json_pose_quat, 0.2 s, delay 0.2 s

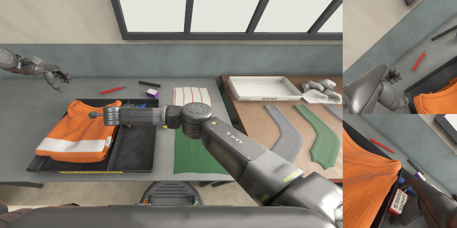R 465 236 27, 7 0 -100, 100 0 7, 73, tips 15 3 124, 24 90 126, 6 91 125, -10 40 62, -21 39 57. L 547 533 193, 0 0 -100, -100 0 0, 50, tips 15 -14 124, 21 -79 126, 4 -80 125, -12 -80 121, -28 -82 109. Base. Head 0 50. Camera 94 5 561, 60 0 -80, 0 -100 0
{"right": {"position": [0.465, 0.236, 0.027], "rotation": [0.025, 0.708, 0.706, 0.027], "gripper": 0.073, "thumb": [0.015, 0.003, 0.124], "index": [0.024, 0.090, 0.126], "middle": [0.006, 0.091, 0.125], "ring": [-0.010, 0.040, 0.062], "little": [-0.021, 0.039, 0.057]}, "left": {"position": [0.547, 0.533, 0.193], "rotation": [0.002, -0.707, 0.707, -0.001], "gripper": 0.050, "thumb": [0.015, -0.014, 0.124], "index": [0.021, -0.079, 0.126], "middle": [0.004, -0.080, 0.125], "ring": [-0.012, -0.080, 0.121], "little": [-0.028, -0.082, 0.109]}, "base": [0.000, 0.000, 0.000], "head": [0.002, 0.874]}

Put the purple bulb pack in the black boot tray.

{"right": {"position": [0.465, 0.236, 0.032], "thumb": [0.015, 0.002, 0.124], "index": [0.024, 0.090, 0.125], "ring": [-0.010, 0.040, 0.066], "little": [-0.022, 0.039, 0.060]}, "left": {"position": [0.547, 0.533, 0.194], "index": [0.021, -0.080, 0.126], "little": [-0.027, -0.082, 0.109]}}
